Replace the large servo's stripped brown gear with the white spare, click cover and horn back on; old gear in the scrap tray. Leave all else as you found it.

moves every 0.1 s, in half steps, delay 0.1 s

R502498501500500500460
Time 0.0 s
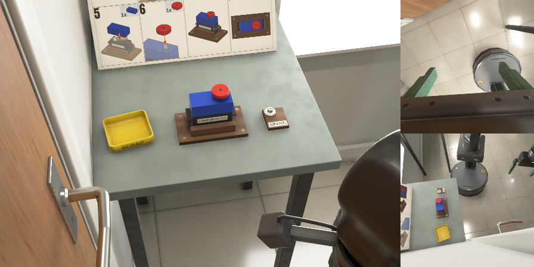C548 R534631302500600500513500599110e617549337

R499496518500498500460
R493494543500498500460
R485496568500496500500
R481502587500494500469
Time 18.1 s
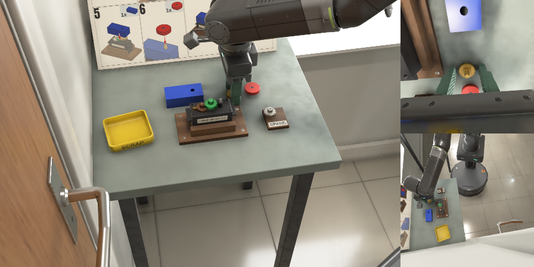C548 R514683442500600499486501599044e579578397

hold
R501474498
R499448497
R497428489502500501497
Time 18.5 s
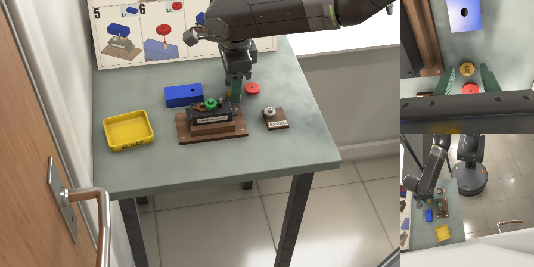C548 R514682442500600499486501599044e580577396

R491420476
R478426455500500500500
R467442439
R462462427
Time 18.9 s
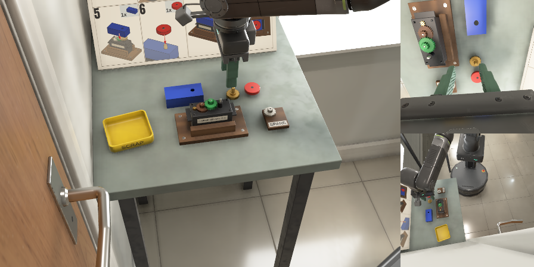C548 R510664435500600500486500599041e584571391

R461478424
R469500438
R479514460
R492514482
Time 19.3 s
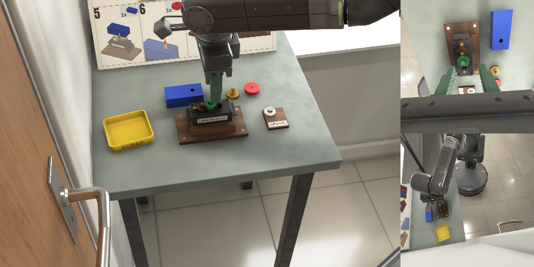C548 R502661421500600500486500599041e581571384

hold
hold
hold
hold
hold
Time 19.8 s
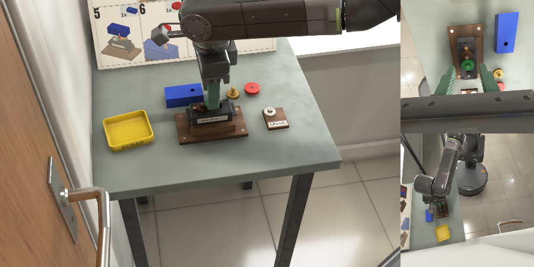C548 R501663420500600500486500599041e580571383

hold
R502498501
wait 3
R501512498
R501524498
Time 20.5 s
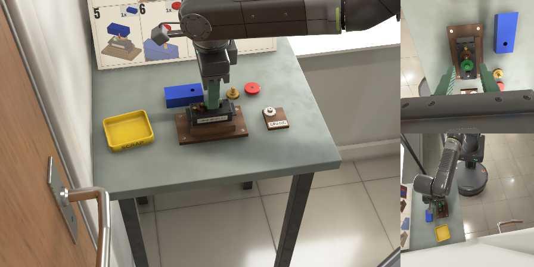C548 R501663420500600500486500599041e580571383

R501524498
R501514498
hold
R503500499
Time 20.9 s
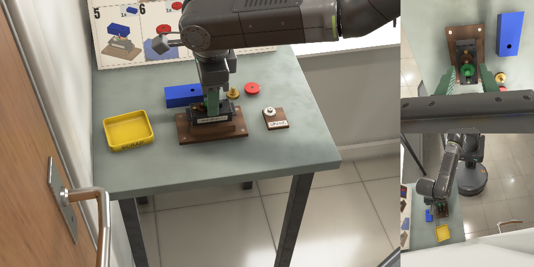C548 R501668420500600500486500599041e579573383

R503498499500500500470
hold
hold
hold
hold
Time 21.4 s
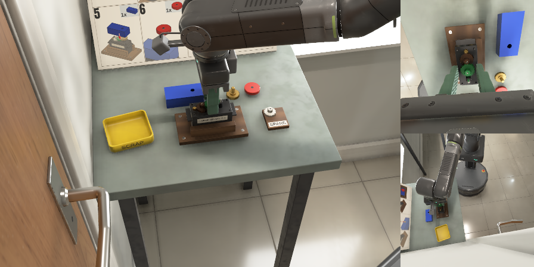C548 R501668420500600500486500599023e579573383

hold
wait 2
R501488498
R502476501
R505466515
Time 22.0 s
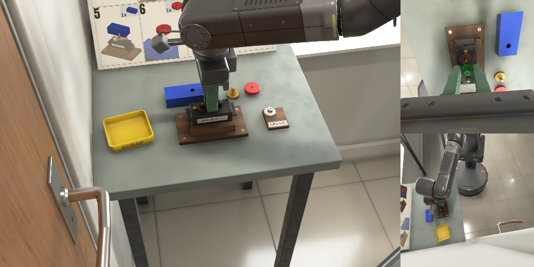C548 R501666420500600500486500599022e579573383

R506466536
R509488563
R511520576
R509550571
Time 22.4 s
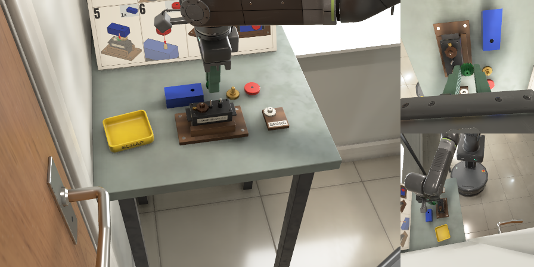C548 R502662427500600500486500599022e580573387

R509568556
R506574534
R504568516
R501548505
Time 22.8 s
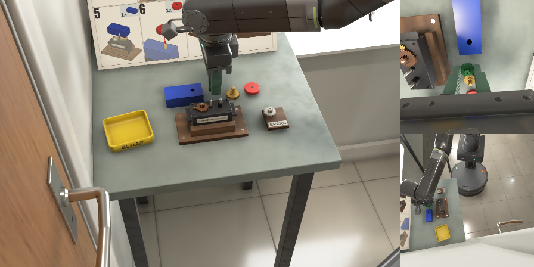C548 R504678440501600499485501599022e576580395

R502526501500500500520
R501508498
hold
hold
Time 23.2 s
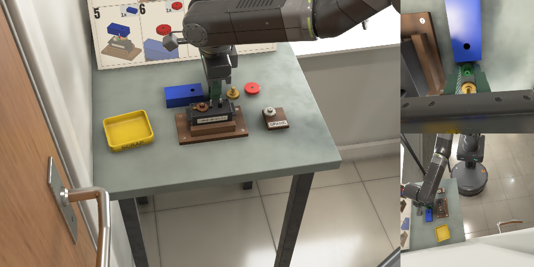C548 R504683441501600499485501599024e574584396

hold
hold
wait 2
R503478499502500501484
R502454497
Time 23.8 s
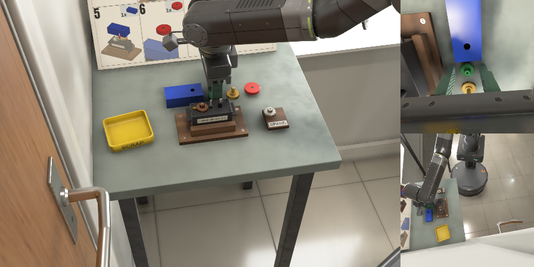C548 R504683441501600500485500599042e574584396

R500432488
R494422478
R488424461
R485438442
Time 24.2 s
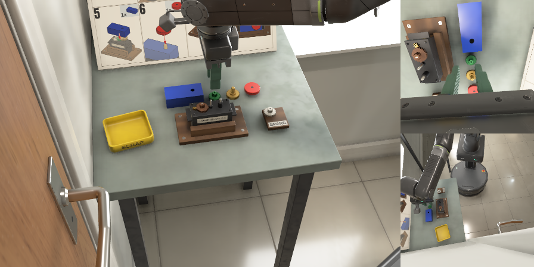C548 R503670439500600500486500599026e577578393

R480456428
R477476424
R483502439
R490518462
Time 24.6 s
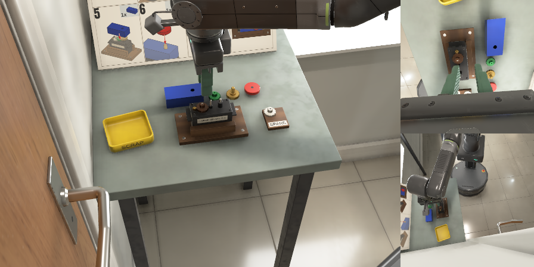C548 R498660423500600501485499599026e578574385

R497516482
hold
R503498499
hold
R503500499
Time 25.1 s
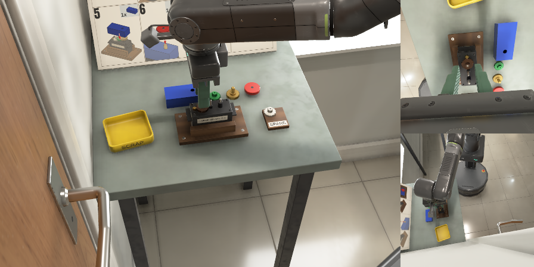C548 R497663419500600500485500599026e577574382

R501512498
R500524500
R500522500
R503514499
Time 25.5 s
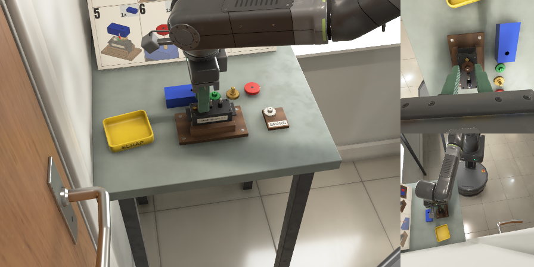C548 R497667419500600500485500599026e576575383

R503506499
hold
R501498498500500500474
hold
hold
